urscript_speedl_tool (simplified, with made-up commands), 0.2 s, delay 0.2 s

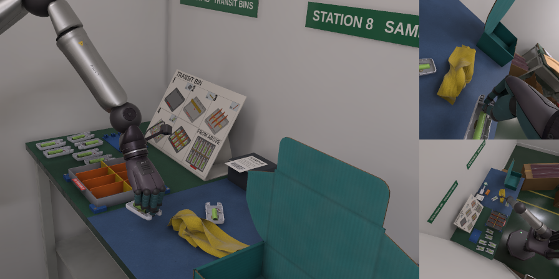R -115 570 945, -4 100 6, 59 7 -80, 0, tips 15 38 124, 17 51 125, 6 45 64, -10 42 57, -22 42 52. Base. Camera 651, 2 37 93, 100 -5 0

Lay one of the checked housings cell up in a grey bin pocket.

speedl(in_tool([0.060, -0.155, 0.007, -0.04, -0.04, -1.12]), a=5)
rq_move(255)
set_thumb([0.000, 0.000, 0.000])
set_index([0.000, 0.000, 0.000])
set_middle([0.000, 0.000, 0.000])
set_ring([0.000, 0.000, 0.000])
set_little([0.000, 0.000, 0.000])
set_base([0.000, 0.000, 0.00])
